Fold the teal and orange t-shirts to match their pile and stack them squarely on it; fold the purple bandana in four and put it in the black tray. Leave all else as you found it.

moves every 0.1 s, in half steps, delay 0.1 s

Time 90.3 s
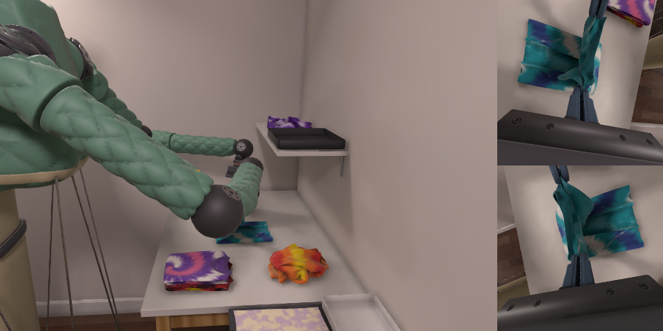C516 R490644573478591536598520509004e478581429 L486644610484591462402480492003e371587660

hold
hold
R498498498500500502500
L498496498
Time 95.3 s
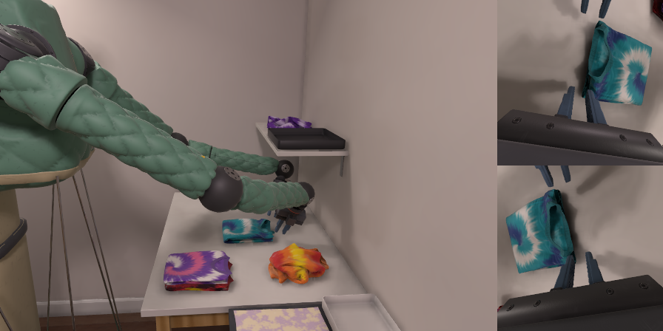C516 R534665577468588535595531508022e478578460 L528665614474588460405469492021e417590633

R504474498 L506472498
hold
hold
R498496498
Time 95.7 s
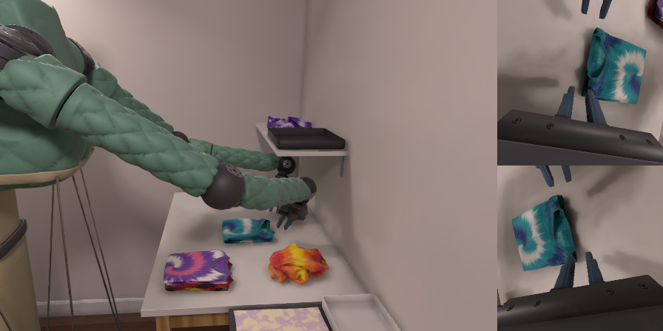C516 R534662577468588535595531508022e478577460 L529662614475588460405469492021e418589633

R496496498502500498520 L496496498500500500520
R486492497 L486494497502500498500
R473490494500500496500 L474490498502500496500e489500511
R457488493499500492500 L458488499501500492500
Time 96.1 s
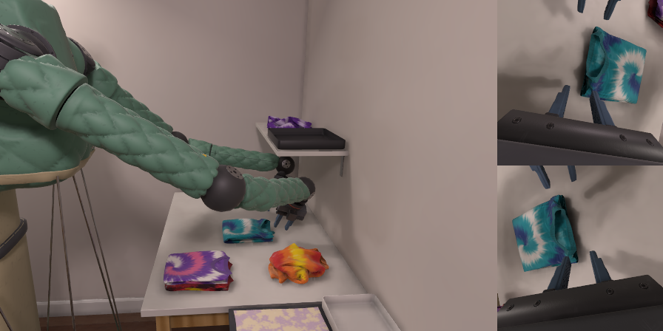C516 R532662577470589535595529508042e479578456 L527662614476589461405471492041e414590636

R445486494501500490500 L448486500501500490500
R433488493503500488500 L432488497499498488500
R421490492503500488500 L423488496499498486500
R415492491501500486500 L417492494501500486500
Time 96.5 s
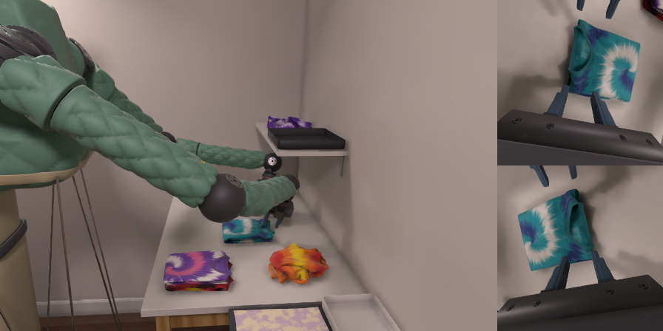C516 R518660576478591536598520508042e479580443 L513659614484591462403479491041e396592646

R415494493501498486500 L419496490501500486500
R419500492501498488500 L423500488499500486500
R417506492501500488500 L421504486499500488500e424498528
R417510492501500488500e481526483 L421508484501500488500
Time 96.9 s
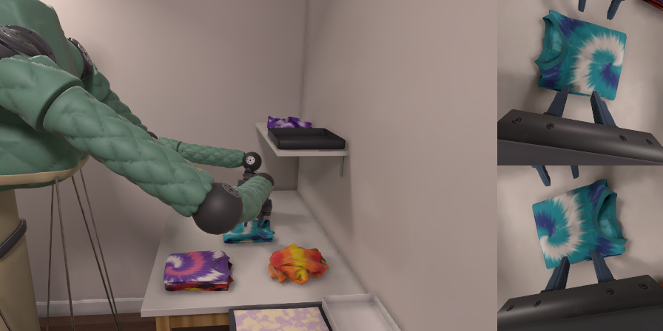C516 R500660574488592536599510509042e477583434 L496660611494592462401490491041e375593654

R417514492501500488500 L421514484501500488500
R427516492501500490500 L431516487499500490500
R441512495501500492500 L443512490499500492500
R456512495502500494500 L457512489500500494500
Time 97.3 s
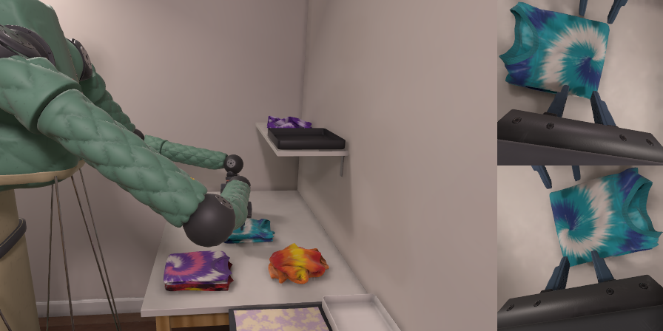C516 R485663573495593537600502509042e473588429 L481663609502593463400498491041e359591659

R469510494 L469508492500500496500
R482504495500500498500 L484504495
hold
hold
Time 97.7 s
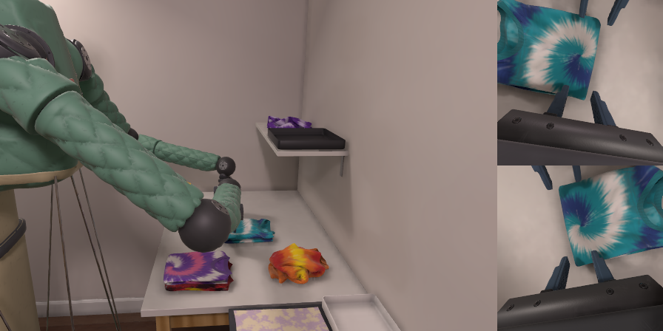C516 R480665573497593537600500509042e472590429 L477665608503593463400500491041e355591660

hold
R498500498 L498498498
R498504500 L498502496
R498508500 L498508496
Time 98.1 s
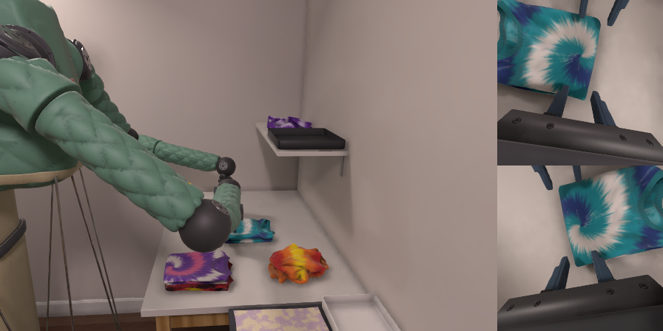C516 R480666573497593537600500509042e471590429 L477665608503593463400500491041e355591660

R500510500 L496512496
R500514500 L496514496
R498516502 L498516496
R498518500 L498518498
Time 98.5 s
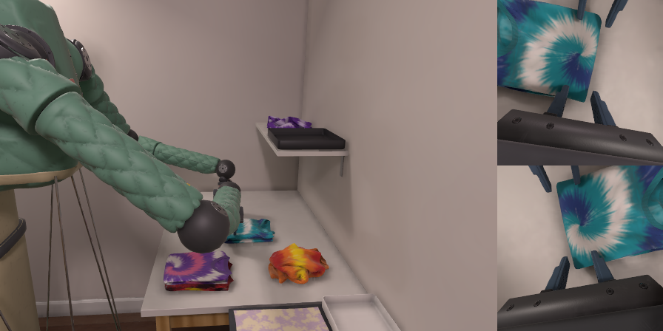C516 R481669574497593537600500509042e470591430 L477669607503593463400500491041e355592659

R500518498 L498518498
R500516498 L498516498
R498512498 L500512498
R496508498 L500508498
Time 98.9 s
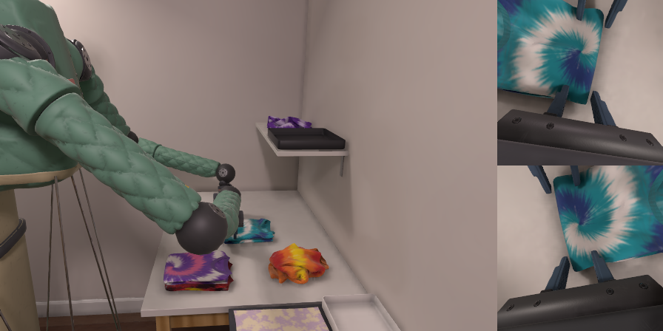C516 R481673574497593537600500509042e469593431 L477673607503593463400500491041e355594657

R498506496 L498504498
hold
R498500498
R498500498
hold
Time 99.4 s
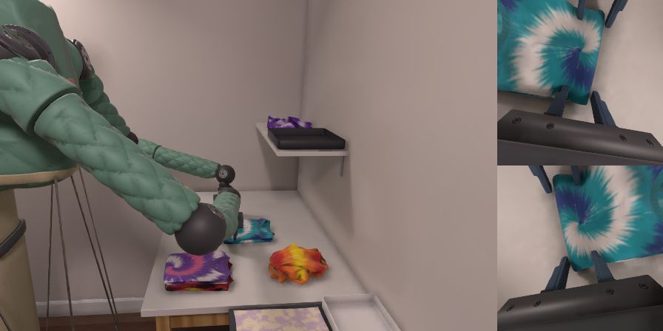C516 R481674574497593537600499509042e469593431 L477674607503593463400500491041e355594657

hold
hold
R498500498500500498500 L500500498502500496500
R498500498502500494500 L500500498502500494500
R498502498501500492500 L498500498501500492500
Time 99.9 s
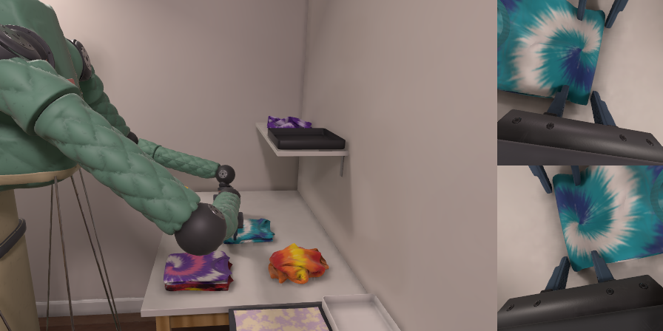C516 R481674574498593538600498509042e469593431 L477674607505593463400502491041e354594657

R498502498501500490500 L498500498501500490500
R498502498501500488500 L498500498501500488500
R498502498501500488500 L498500498501500488500
R500500498501500490500 L500500498501500490500
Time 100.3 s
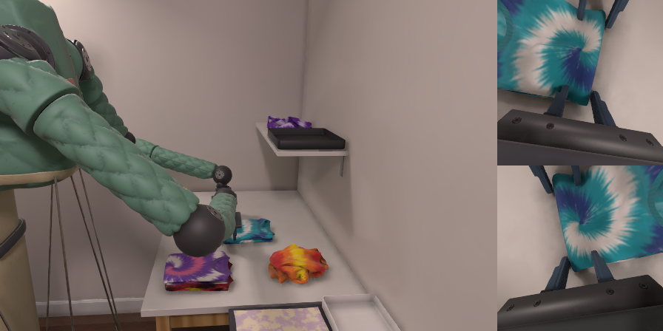C516 R481675574506592538599490509042e468594430 L477675607512592464401509491041e351594658

R500500498502500494500 L500500500501500492500
R500500498500500496500
L498498498
hold
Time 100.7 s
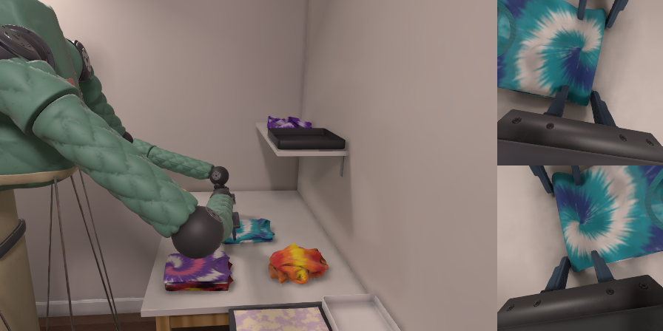C516 R481675574510592539599485509042e468594430 L477675607516592464401514491041e349594658

hold
R504498500500500500490 L504498498500500500488
R508498499500500500490 L506498500
R506498500500500500490 L504498500
R502498498500500500492 L500498498
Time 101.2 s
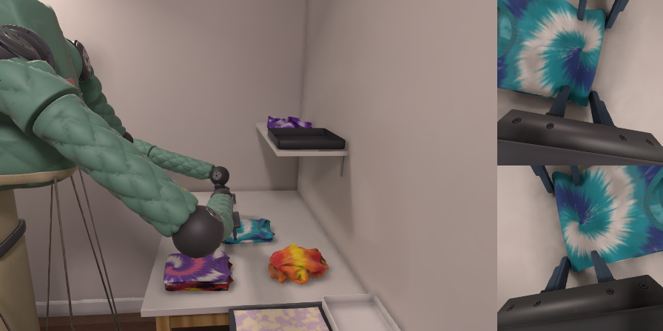C516 R482675574510592538599485509032e468594430 L478675608517592464401514491029e350594657

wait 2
L498498498
hold
R498500498500500502500
R498500498500500502505
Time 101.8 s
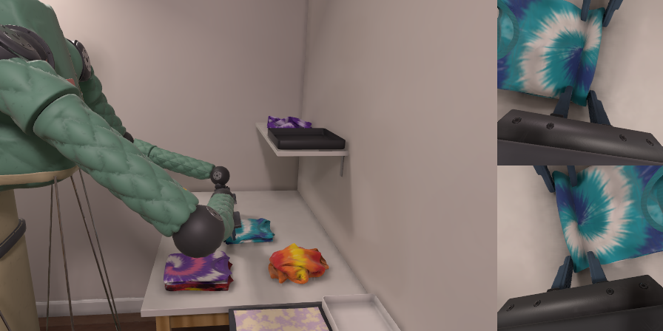C516 R482675574510592539599485509028e468594430 L478675608517592464401514491029e350594657

hold
R498500498500500500490 L500498498500500500490
R502498498500500500490 L502498498500500500490
R506498498500500500490 L506496500500500500490
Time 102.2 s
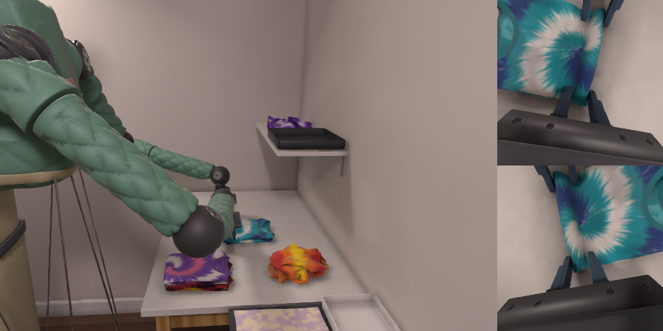C516 R482675574510592539599485509024e468594430 L479675608517592464401514491020e350594657

R504500498500500500492 L504498500502500500497
L502498498
R500500498 L500498496500500500500
hold
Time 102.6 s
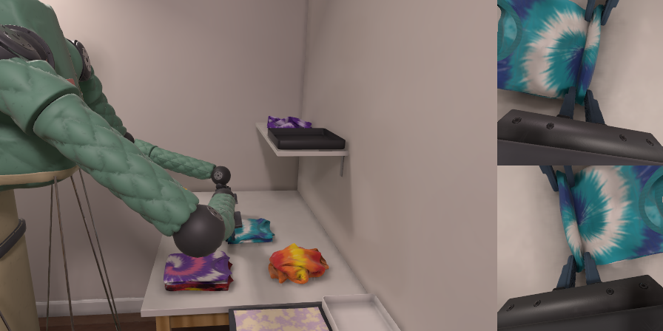C516 R483675574510592539598485509016e468594430 L479675608517592464401514491017e351595657

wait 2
R504500500500500500484 L504496498500500500482
R508500499 L508496499
hold
L502496498
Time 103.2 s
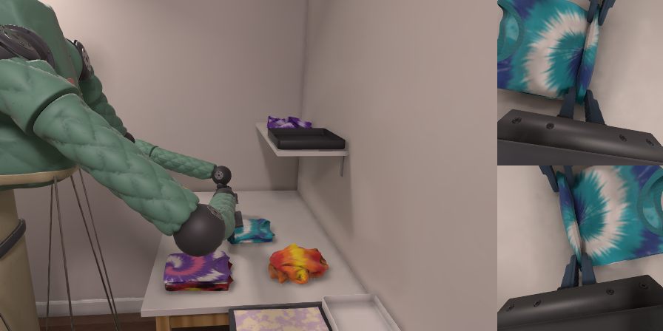C516 R484674574510592539598485509007e469593430 L481675608516592464401514491008e352595657

L500498498
hold
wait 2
R502492498 L500490498
R504484498 L502482498
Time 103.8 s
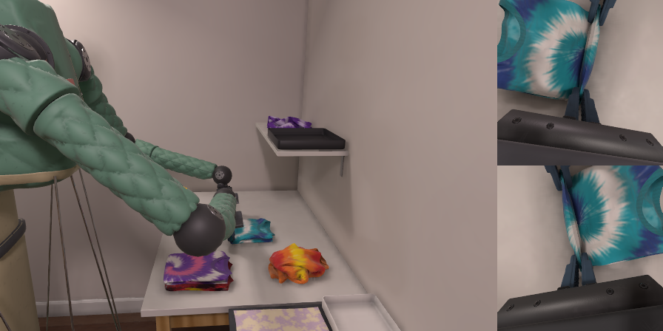C516 R484674574510592539599485509007e469593430 L481674608516592464401514491006e352595657

R504474498 L504472500
R504464500 L504462500
R504452500 L504452500
R504444500 L504446500e515482513
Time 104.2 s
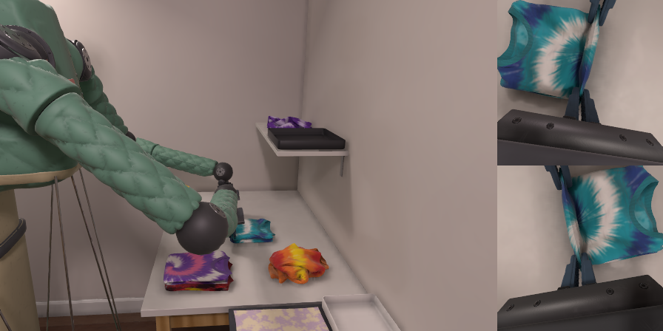C516 R485669574510592539599485509007e471591429 L482668608516592464401514491006e352592659

R502444498 L502444500
R500444498 L500442498
R500442498 L498442498
R500440498 L498440498
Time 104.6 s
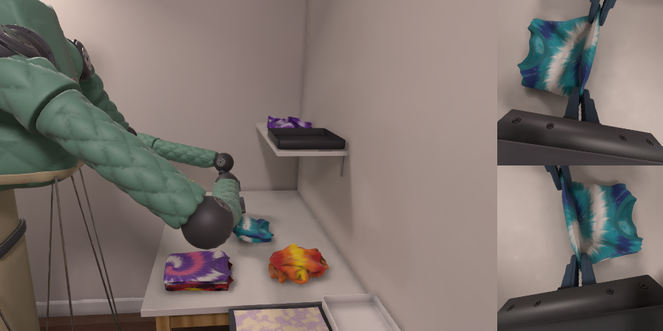C516 R486657575510592539599485509007e474586428 L483657608517592464401514491006e353587663

R498444496e518474505 L498442496
R496442496 L498442496
R496442496 L496444498
R494444496 L496444496
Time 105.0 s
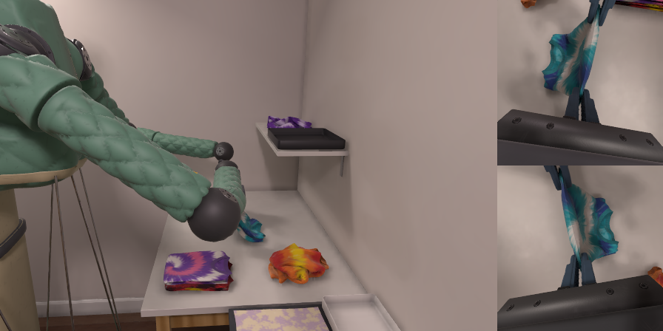C516 R486645574510592539598485509007e478581427 L482645608517592464401514491006e353583666

R496444496 L496442496
R496442496 L496442496
R496444494 L496444496
R495448490 L495446490
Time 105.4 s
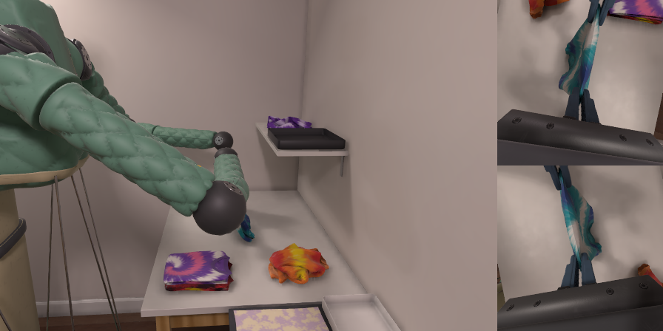C516 R485633574510592539598485509007e481576426 L482633608517592464401514491006e353579669

R495446484 L493446485
R494448478 L492448479
R492454477 L494454478
R492462481 L494462478
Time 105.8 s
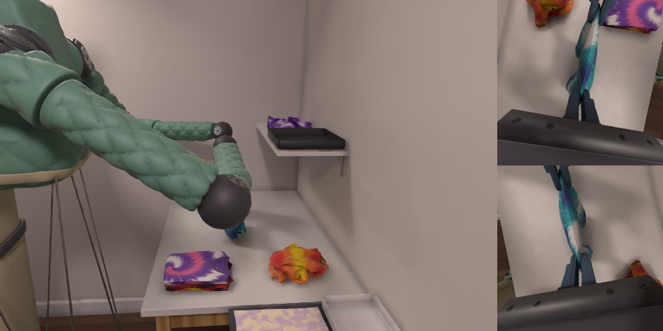C516 R484622571510592539598485509007e483572422 L481622604517592464401514491006e354577670

R495472484 L495470482
R497480488 L495478488
R497488492
L498494496
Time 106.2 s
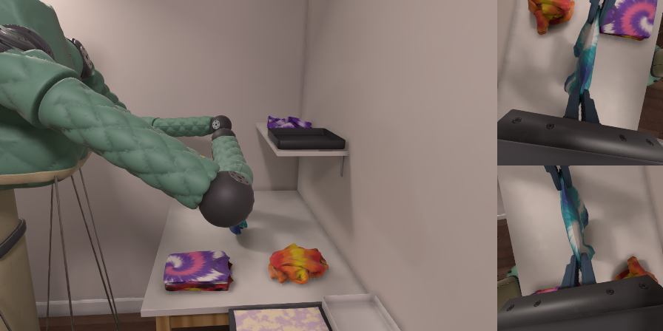C516 R483617568510592539599485509007e484570421 L480617602517592464401514491006e355576670

hold
hold
hold
hold
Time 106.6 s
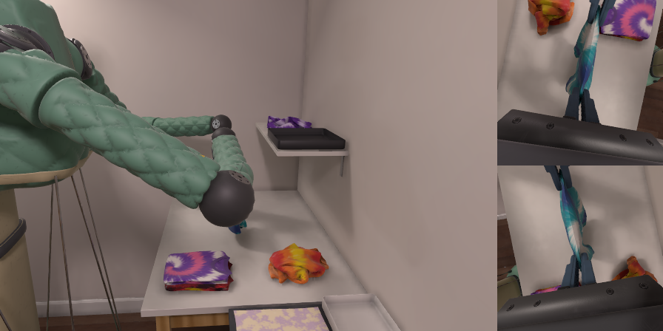C516 R483617568510592539599485509007e484570421 L480617601516592464401514491006e355576670

hold
hold
hold
hold
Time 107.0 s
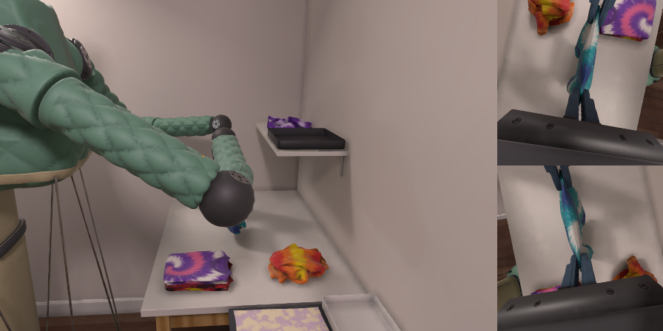C516 R483617568510592539599485509007e484570421 L480617601516592464401514491006e355576670

hold
hold
hold
hold
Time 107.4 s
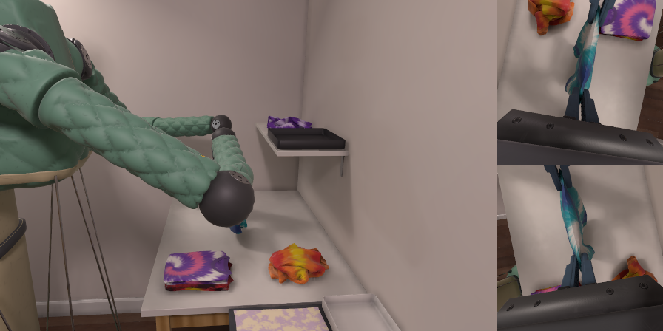C516 R483617568510592539599485509007e484570421 L480617601516592464401514491006e355576670

hold
hold
hold
hold
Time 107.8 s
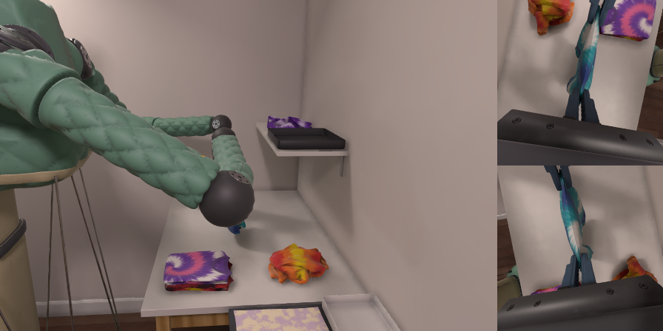C516 R483617568510592539599485509007e484570421 L480617601516592464401514491006e355576670

hold
hold
R497496488 L497496490
R498496478 L498496480
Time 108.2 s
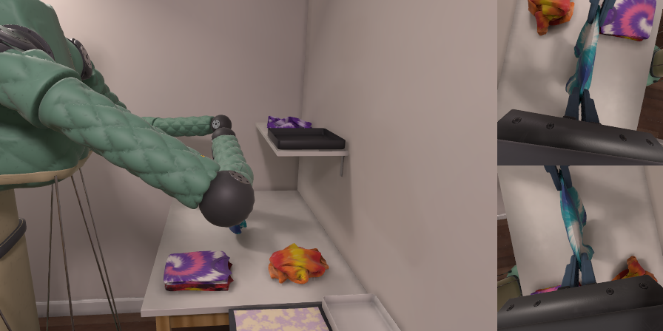C516 R483617568510592539599485509007e484570420 L480617601516592464401514491006e355576670

R500494468 L498494468
R499492458 L499492458
R498494446 L498492446500498500500
R497494440 L497494440
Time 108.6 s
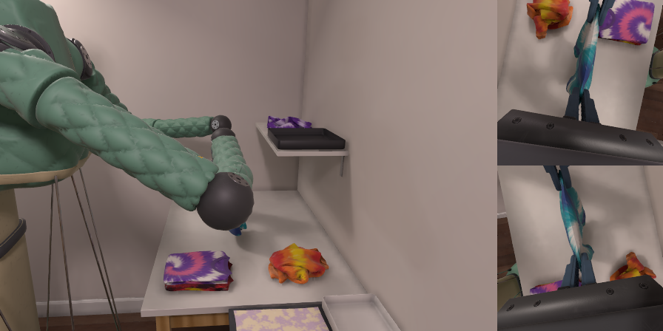C516 R484616560510592539598485509007e482570411 L480616594517592464401514491006e359580667

R499494438500498500500 L497494438
R499496436e494484444 L497494434
R497496436 L495496436
R497496438 L495496438500498500500
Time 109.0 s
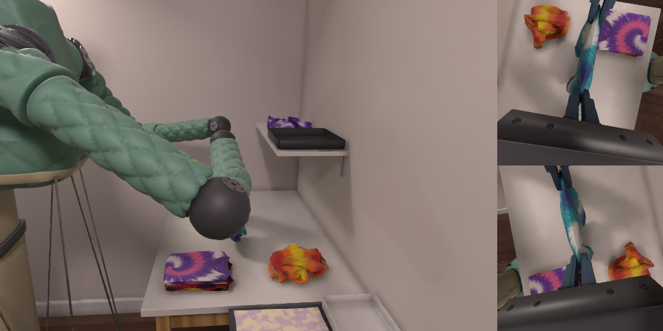C516 R484616547510592539598485510007e480567398 L480616580517592464401514490006e364586662

R497498436500498502500 L497496438
R497498436 L497498436
R497498434 L495498434
R497498436 L495498438
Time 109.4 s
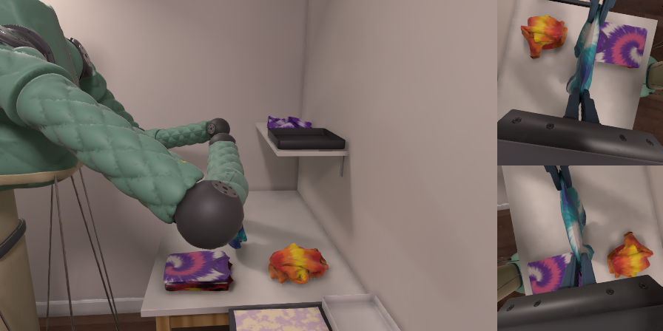C516 R483616534509592539598486511007e476565384 L480616567517592464402514490006e370593656

R497500436 L495500436e536526467
R495502438 L495500438
R495504436 L495502436
R495504436 L495504436
